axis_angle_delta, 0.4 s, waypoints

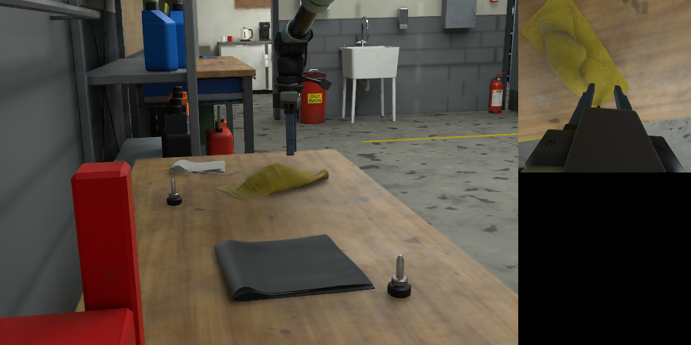R 284 -96 826, 0 1 -100, -66 -75 -1, 36. Camera 1037 1028 1104, -49 -84 -24, -86 51 -3

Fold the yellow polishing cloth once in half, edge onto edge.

position: 0.9 -0.3 -0.9; rotation: 0.01 0.00 1.00 27.1
